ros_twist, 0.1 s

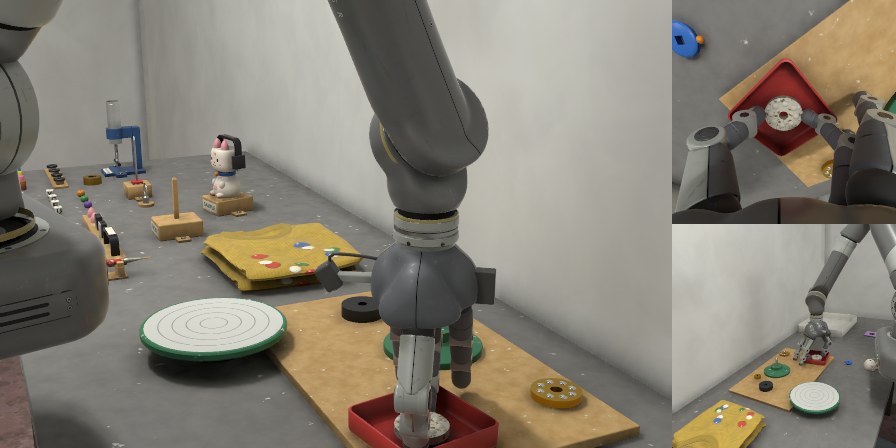R 411 -210 39, 0 0 -100, 77 64 0, 48, tips 0 -37 176, 30 97 176, 0 34 178, -30 98 175. Camera -114 -771 453, 58 77 -28, 80 -60 -1

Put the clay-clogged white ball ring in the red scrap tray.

twist: {linear: {x: 0.001, y: -0.002, z: 0.004}, angular: {x: 0.00, y: 0.00, z: 0.00}}
gripper: {position: 0.034}
thumb: {thumb_x: 0.000, thumb_y: -0.060, thumb_z: 0.010}
index: {index_x: 0.000, index_y: 0.000, index_z: 0.000}
middle: {middle_x: 0.000, middle_y: 0.070, middle_z: 0.020}
ring: {ring_x: 0.000, ring_y: 0.000, ring_z: 0.000}
